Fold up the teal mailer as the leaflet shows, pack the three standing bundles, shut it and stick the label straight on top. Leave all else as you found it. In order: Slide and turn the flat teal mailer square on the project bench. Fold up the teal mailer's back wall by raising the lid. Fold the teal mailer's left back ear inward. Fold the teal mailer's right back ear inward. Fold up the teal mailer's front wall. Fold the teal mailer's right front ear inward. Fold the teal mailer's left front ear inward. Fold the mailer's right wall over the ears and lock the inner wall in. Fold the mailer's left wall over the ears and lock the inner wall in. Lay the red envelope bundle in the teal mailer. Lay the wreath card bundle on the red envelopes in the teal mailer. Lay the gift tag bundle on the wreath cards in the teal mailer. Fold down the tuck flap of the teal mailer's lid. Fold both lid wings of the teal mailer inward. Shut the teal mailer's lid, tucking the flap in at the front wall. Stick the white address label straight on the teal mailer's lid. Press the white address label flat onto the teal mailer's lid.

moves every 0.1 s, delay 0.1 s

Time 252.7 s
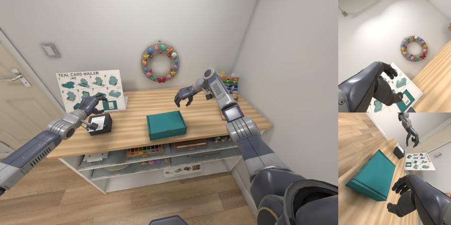C542 R521615395493597524401496490036t515521624i521572625m504572625r488573622l473575609e567585318 L406603380507565576482575437046t515484624i523422626m506423625r490460566l479461560e377585250

L490486488516502495500
L485492482516500494500
L482498476515499493500
L479505469514499493500
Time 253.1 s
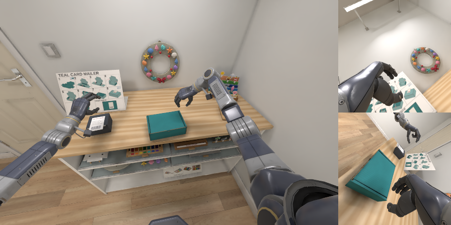C542 R521615395493597524401496490036t515521624i521572625m504572625r488573622l473575609e567585318 L401597375513544589488590457046t515484624i523422626m506423625r490460566l479461560e377590244

L479513465513500494500
L481519462511500494500
L486525462509499494500e509514476
L492529463506499495500
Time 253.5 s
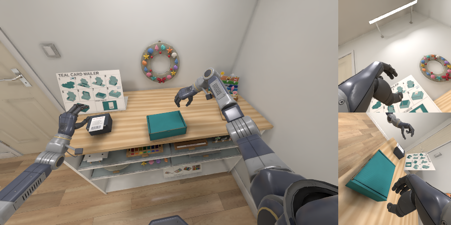C542 R521615395493597524401496490036t515521624i521572625m504572625r488573622l473575609e567585318 L392603359515525596497597475046t515484624i523422626m506423625r490460566l479461560e380598231

L496533466502500496500
L499535468499500495500
L501535474498499495500
L502531490
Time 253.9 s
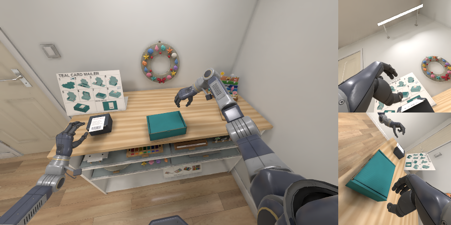C542 R521616395493597524401496490036t515521624i521572625m504572625r488573622l473575609e567585318 L390618345515521597505597478046t515484624i523422626m506423625r490460566l479461560e385604221

L503528503
L502527508
L502523507
L501513503
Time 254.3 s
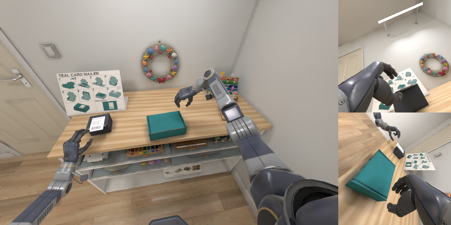C542 R521616395493597524401496490036t515521624i521572625m504572625r488573622l473575609e567585318 L391631346515522596506597477046t515484624i523422626m506423625r490460566l479461560e389610223

hold
hold
L501498499
L501499503t500495500i500506500m500505500e498498506
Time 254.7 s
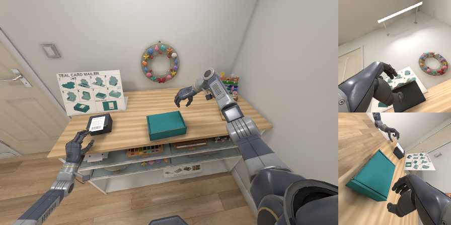C542 R521615395493597524401496490036t515521624i521572625m504572625r488573622l473575609e567585318 L391633346515522596506597477046t515484624i523422626m506423625r490460566l479461560e389611226

L502500513e498499516
L503501521i500506500m500505500
L503501522t500496500i500506500m500505500
L503501520t500496500i500506500m500505500
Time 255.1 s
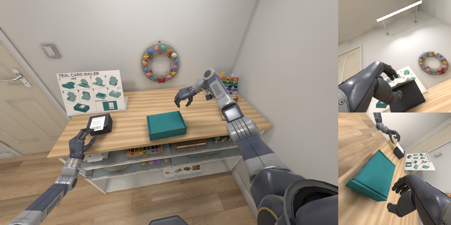C542 R521616395493597524401496490036t515521624i521572625m504572625r488573622l473575609e567585318 L392633353515522596506597477036t515479624i523429626m506428625r490460566l479461560e389611231

L503500516t500496500i500506500m500505500
L503499511t500495500i500506500m500505500
Lt500495500i500506500m500505500
Lt500495500i500506500m500505500
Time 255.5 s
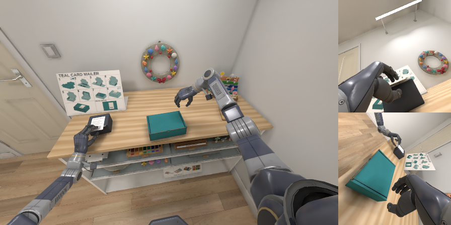C542 R521616395493597524401496490036t515521624i521572625m504572625r488573622l473575609e567585318 L393634360515522596506597477023t515474625i523436626m506435625r490460566l479461560e390612238

L500499499t500495500i500506500m500505500
Lt500495500i500506500m500505500
Lt500495500i500507500m500505500
Lt500495500i500507500m500505500
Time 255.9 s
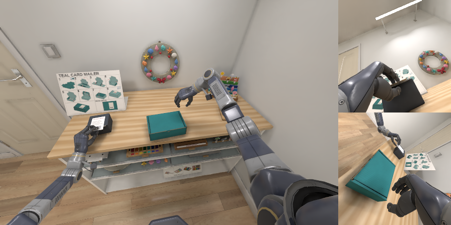C542 R521616395493597524401496490036t515521624i521572625m504572625r488573622l473575609e567585318 L393634360515522596506597477009t515467625i524444626m506441626r490460566l479461560e390612239

Lt500495500i500502499m500506500
Lt500495500m500501500
Lt500495500m500500499
Lt500495500
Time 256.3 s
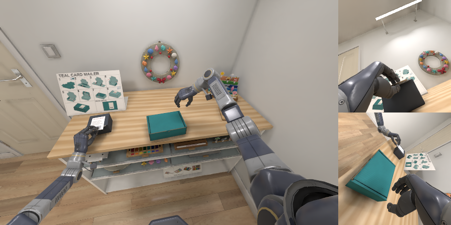C542 R521616395493597524401496490036t515521624i521572625m504572625r488573622l473575609e567585318 L393633360515522596506597477003t515462625i524445626m506443626r490460566l479461560e390612239

Lt500498499i500502499m500503498
L501497496t500495498i499505499m500506498r500500499l500500499
L502493493t501490496i498508498m499509497r500500497l501500497
L502486491t502485494i498509497m499510496
